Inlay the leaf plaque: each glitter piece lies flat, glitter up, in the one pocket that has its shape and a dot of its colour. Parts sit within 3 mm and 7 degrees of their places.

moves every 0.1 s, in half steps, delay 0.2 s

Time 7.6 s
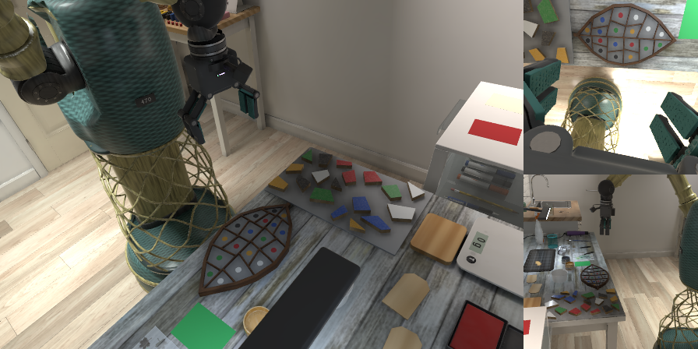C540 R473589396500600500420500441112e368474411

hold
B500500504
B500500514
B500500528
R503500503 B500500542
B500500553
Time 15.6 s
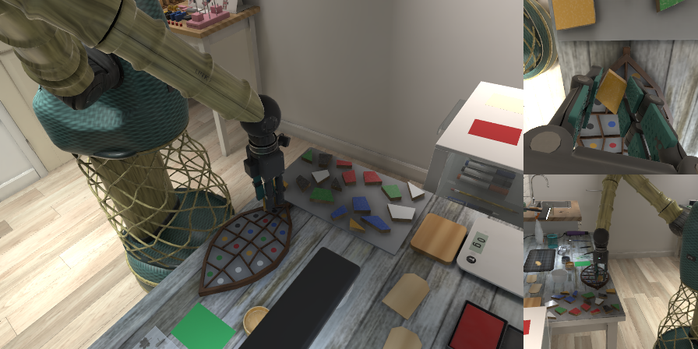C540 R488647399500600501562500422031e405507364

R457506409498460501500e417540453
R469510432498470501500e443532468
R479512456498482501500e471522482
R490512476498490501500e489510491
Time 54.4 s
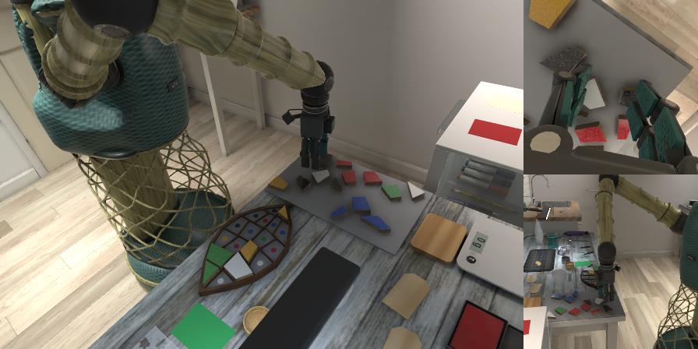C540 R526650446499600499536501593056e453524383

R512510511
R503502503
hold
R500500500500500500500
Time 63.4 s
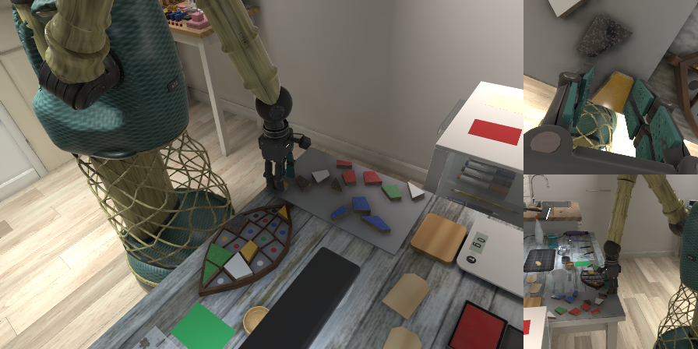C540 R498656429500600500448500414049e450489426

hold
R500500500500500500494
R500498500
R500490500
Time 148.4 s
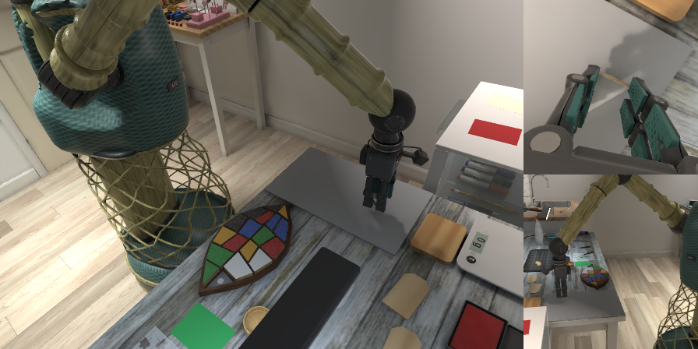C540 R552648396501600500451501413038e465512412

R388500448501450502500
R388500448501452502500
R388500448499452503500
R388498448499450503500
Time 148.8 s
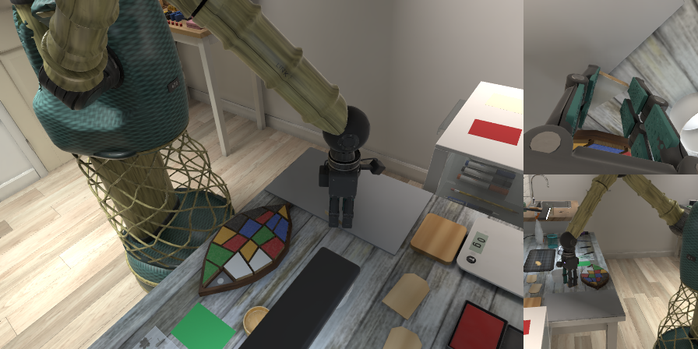C540 R525648383501600500491501400038e443503392

R388498448499450503500
R388500446501450502500
R388500446501450502500e390500433
R388500446499450503500e387504438
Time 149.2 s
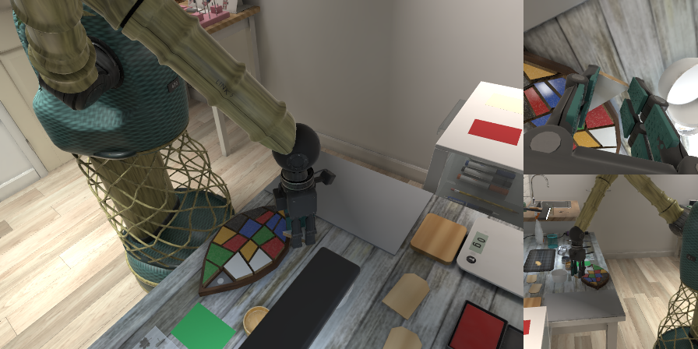C540 R501648372500600500529500404038e422500378

R386500449498450501500
R391502449499452503500
R403504454499458503500
R420508461499466503500
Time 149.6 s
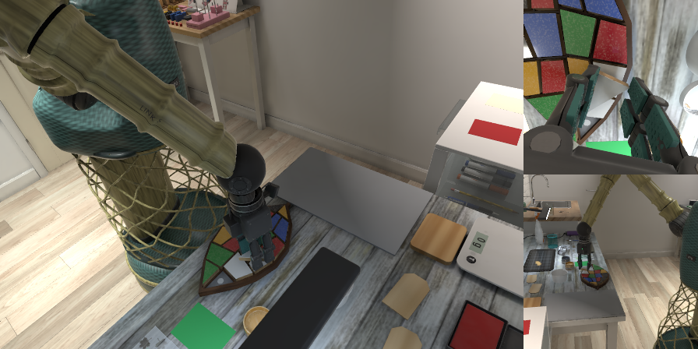C540 R477648361501600500562500422038e396501366

R445512474499476503500
R467512483499486503500
R484508490499494503500
hold
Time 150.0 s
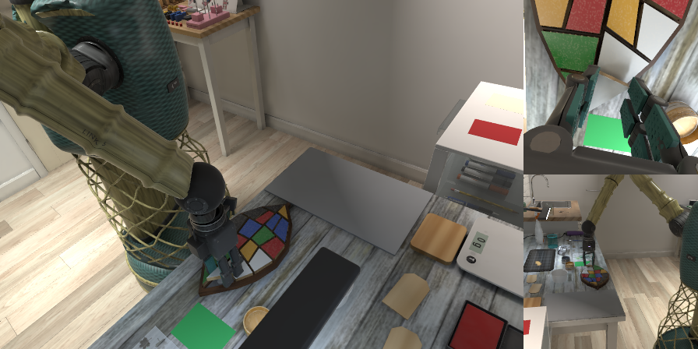C540 R465650356500600500576500435038e384504362

R500500500500500500500
hold
R500500500
R500504500e499504496
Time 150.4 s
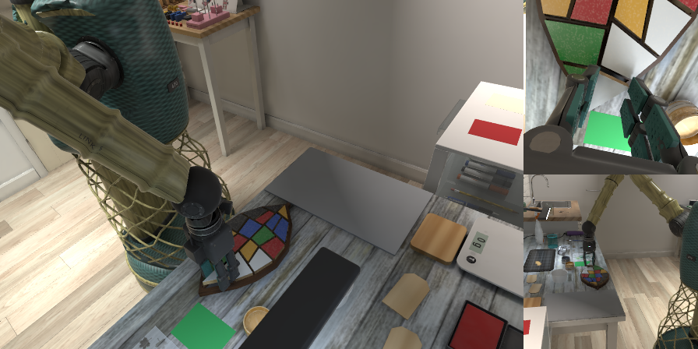C540 R463651355500600500577500436038e383504361

R501510502e502508493
R501512502
R500508500
R500504500
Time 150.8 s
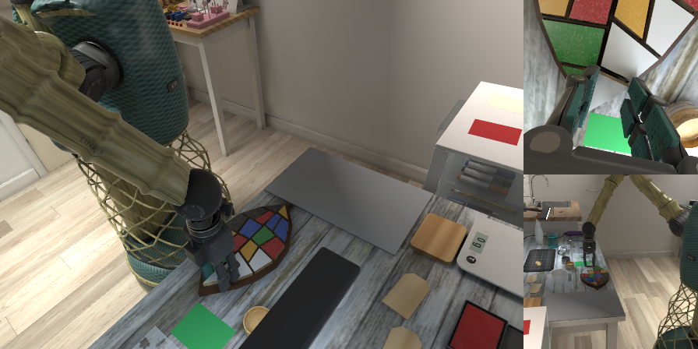C540 R463653355500600500577500436038e384506360

R501502502500500500510
R501500502500500500506
hold
hold
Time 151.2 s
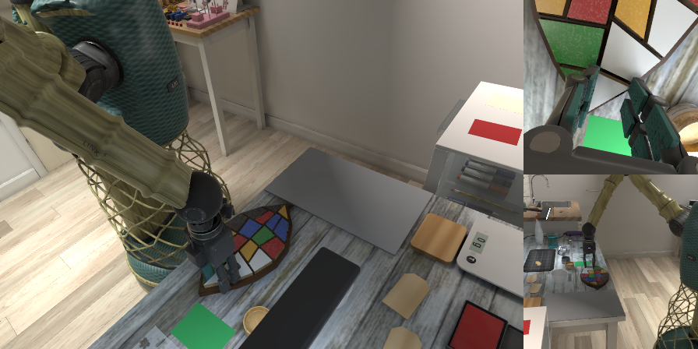C540 R464654355500600500577500436045e384506360

hold
R500492500
R501480502
R502460506
R506444511500500500540
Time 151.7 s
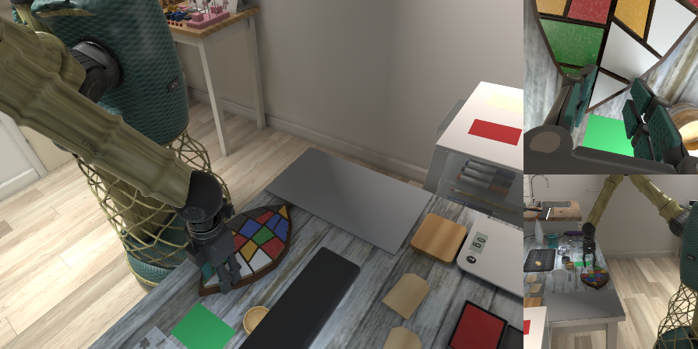C540 R464653355500600500577500436045e384506360

R511428520500500500540e471470522
R516420529500500500540e473468526
R522418535500500500540e478466528
R525422538500500500526e487468530
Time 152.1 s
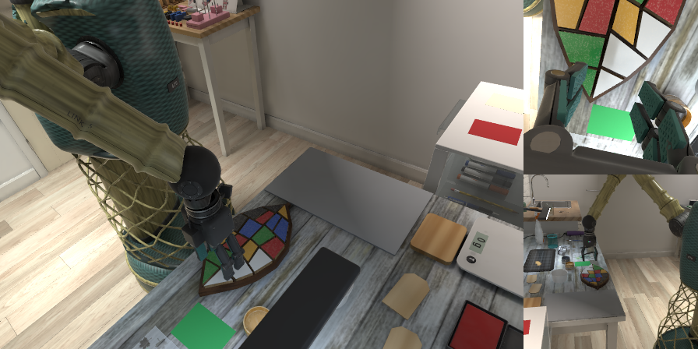C540 R465640358500600500577500436078e379500363

R523432537e492472526
R519448532e496480520
R513468521e500488513
R508482512e500496506
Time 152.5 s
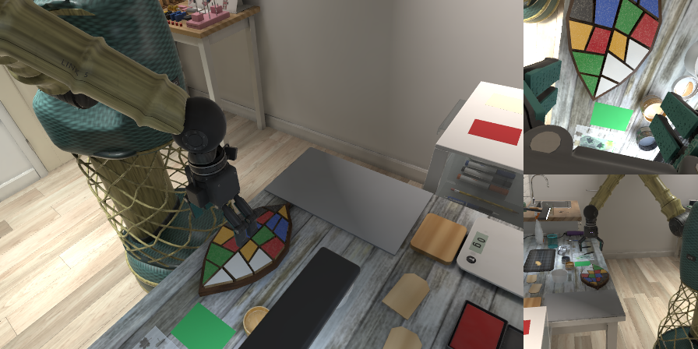C540 R470623366500600500577499436112e375492371

hold
hold
R501498502
hold
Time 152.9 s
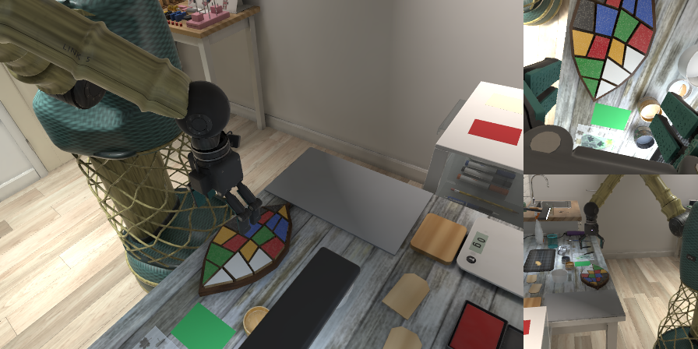C540 R471621367500600500577500436112e375491372

hold
hold
hold
hold
hold
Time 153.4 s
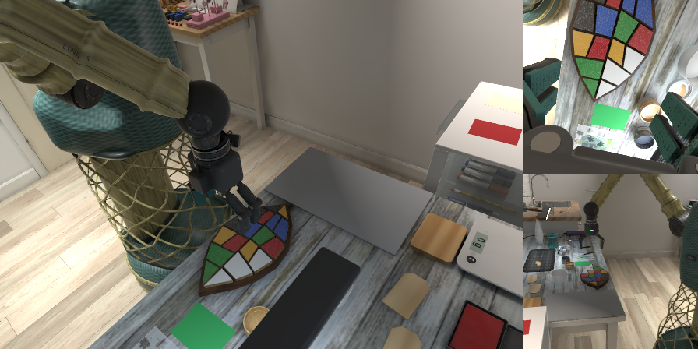C540 R471620368500600500577500436112e374491372

hold
hold
hold
hold
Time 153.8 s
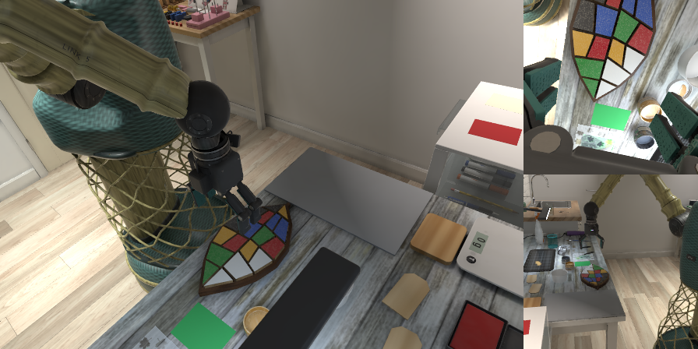C540 R471620368500600500577500436112e374491372

done
